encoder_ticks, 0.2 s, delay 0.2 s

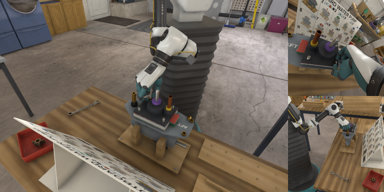R joints 12 2 101 -31 -95 57, 445 -336 191, -1 0 -100, 42 -91 0, 7, tips 17 30 107, 18 61 108, 7 43 73, -10 40 64, -21 39 58. Torso joints 450. Base. Camera 891 -458 562, -77 18 -61, 21 98 1
2187,2076,3197,1697,968,2695,7,17,30,107,18,61,108,7,43,73,-10,40,64,-21,39,58,450,0,0,2048

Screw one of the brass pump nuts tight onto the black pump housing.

2122,2147,3293,1874,1055,2494,0,17,35,107,18,56,108,7,43,75,-10,40,66,-21,39,59,450,0,0,2048
